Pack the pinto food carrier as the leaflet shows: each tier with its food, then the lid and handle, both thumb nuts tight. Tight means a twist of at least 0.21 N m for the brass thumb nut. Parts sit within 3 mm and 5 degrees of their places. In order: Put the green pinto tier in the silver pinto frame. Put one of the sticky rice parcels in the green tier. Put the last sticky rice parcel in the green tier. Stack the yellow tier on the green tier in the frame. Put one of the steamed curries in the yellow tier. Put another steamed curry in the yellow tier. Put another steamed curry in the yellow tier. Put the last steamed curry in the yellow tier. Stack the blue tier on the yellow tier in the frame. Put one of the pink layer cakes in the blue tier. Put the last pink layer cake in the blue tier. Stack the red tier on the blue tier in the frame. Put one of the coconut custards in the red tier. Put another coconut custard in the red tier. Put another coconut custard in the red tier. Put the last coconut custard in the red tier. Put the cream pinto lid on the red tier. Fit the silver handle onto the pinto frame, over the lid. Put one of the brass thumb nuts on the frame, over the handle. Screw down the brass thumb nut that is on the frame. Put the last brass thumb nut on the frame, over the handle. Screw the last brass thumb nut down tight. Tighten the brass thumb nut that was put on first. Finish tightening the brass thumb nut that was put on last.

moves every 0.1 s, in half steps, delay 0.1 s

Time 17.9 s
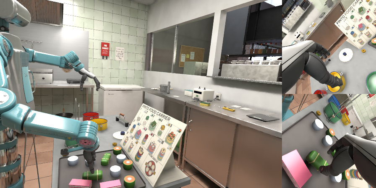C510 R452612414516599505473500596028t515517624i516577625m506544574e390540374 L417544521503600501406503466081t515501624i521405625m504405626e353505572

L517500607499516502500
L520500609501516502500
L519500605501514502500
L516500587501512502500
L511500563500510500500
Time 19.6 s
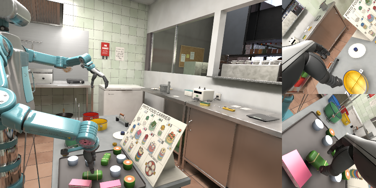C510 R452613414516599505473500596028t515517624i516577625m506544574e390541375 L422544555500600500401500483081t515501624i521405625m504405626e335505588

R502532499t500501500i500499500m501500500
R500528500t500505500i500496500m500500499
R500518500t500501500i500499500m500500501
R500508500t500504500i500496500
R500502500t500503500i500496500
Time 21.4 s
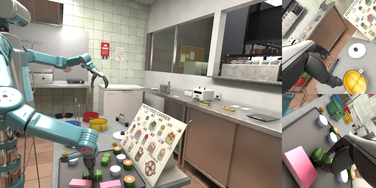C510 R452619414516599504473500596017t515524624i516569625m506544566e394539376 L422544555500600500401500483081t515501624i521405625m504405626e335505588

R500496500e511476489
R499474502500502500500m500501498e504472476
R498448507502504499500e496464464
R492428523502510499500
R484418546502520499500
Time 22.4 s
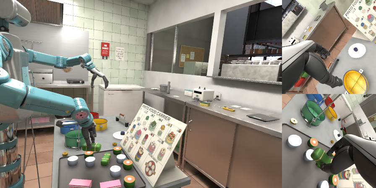C510 R445592436518598501506498600018t515524624i516569625m506545563e393519361 L422544555500600500401500483081t515501624i521405625m504405626e335505588

R469440583507536502500
R469440583506536500500
R471438583506538498500
R471438583506538498500
R470440581506538498500
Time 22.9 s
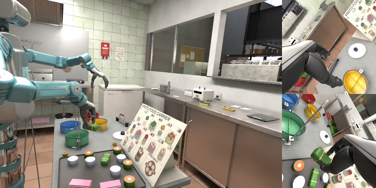C510 R437577455519598500535493593018t515524624i516569625m506545563e395523364 L422544555500600500401500483081t515501624i521405625m504405626e335505588

R470440581504538499500
R468440579503536497500
R465442578503536497500
R463444577503536497500e533542628
R459446578503536497500e532528638
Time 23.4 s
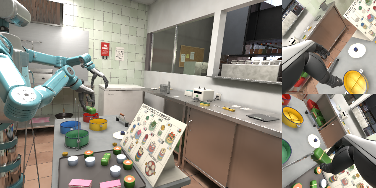C510 R427560478520598497567488574018t516524624i516569625m506545563e402542394 L422544555500600500401500483081t515501624i521405625m504405626e335505588

R458448574501534498500e522518641
R463462556501528498500e511508615
R468474536501520498500 L500500500
R473480528500514500500e526470555
R474480532500512500500e566412542
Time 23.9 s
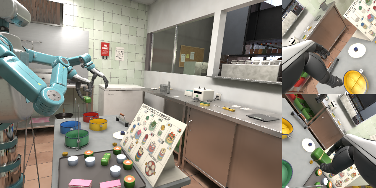C510 R419551491521598495581485557018t516524624i516569625m506545563e405545418 L422544555500600500401500483081t515501624i521405625m504405626e335505588

R471482531500514500500e587358538
R465486524500518500500e574334550
R464488514500518500500e544356554
R477494506500510500500e518420535
Re503474512
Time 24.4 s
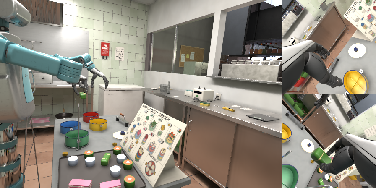C510 R410547498522597492588483545018t516524624i516569625m506545563e422509432 L422544555500600500401500483081t515501624i521405625m504405626e335505588

hold
R502498499
hold
R500500500
R500524500e499498502
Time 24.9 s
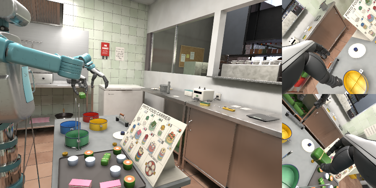C510 R410547498522597492588484545018t516524624i516569625m506545563e422509432 L422544555500600500401500483081t515501624i521405625m504405626e335505588

R500556500e501494502
R500584500500502500500e499500504
R500598500e495522504
R499604498e489544499
R498606499e485554498
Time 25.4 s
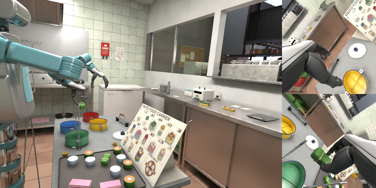C510 R410566498522597491588484544018t516524624i516569625m506545563e422510433 L422544555500600500401500483081t515501624i521405625m504405626e335505588

R498606501e484552500
R500606500e480552501
R500606500e476560496
R498606501
R498602499
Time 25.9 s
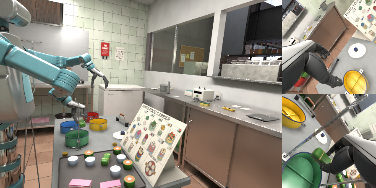C510 R410597498522597491588484544018t516524624i516569625m506545563e415528433 L422544555500600500401500483081t515501624i521405625m504405626e335505588

R500596500
R500576500e477532506
R500552500t502509498i501492498
R500528500t500504499i500496499
R498512501t499500500i500501500
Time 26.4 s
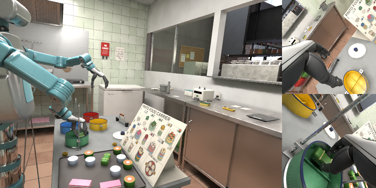C510 R410615498522597491588484544018t516524624i515570625m506545563e409537434 L422544555500600500401500483081t515501624i521405625m504405626e335505588

R500502500t499499500
Rt500498500i500501500
Rt500499500
hold
R500498500
R500476500
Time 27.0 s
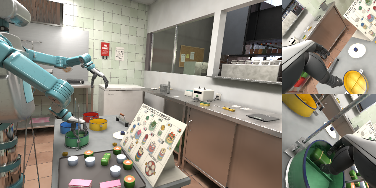C510 R410615498522597492588484544021t515522624i515571625m506545563e409537434 L422544555500600500401500483081t515501624i521405625m504405626e335505588

R500444500m500499504
R500416500t500499500i500501500m500500506e529458492
R500400500m500500506e531450493
R500394500m500500506e529448494
R500392500m500499505e528448494
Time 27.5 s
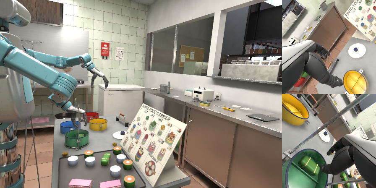C510 R410594498522597492588484544022t515521624i515572625m506544570e416527432 L422544555500600500401500483081t515501624i521405625m504405626e335505588

R500392500m500499504e524448497
R500392500m500500502e521448500
R502392499e519446501
R502392499e517446502
R509394493498502501500m500500501e517438495
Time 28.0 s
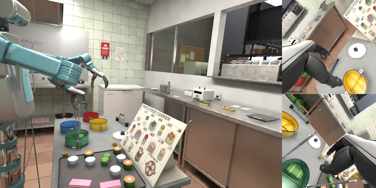C510 R410564497522597492588484544022t515521624i515572625m506543574e421513432 L422544555500600500401500483081t515501624i521405625m504405626e335505588

R518400483499504502500t500499500i500501500e520414484
R539426462501510504500e519404457
R559464442502516506500i500501500e515430425
R568504431502520508500t500499500e507474411
R570536431505520509500t500499500i500501500e499506407
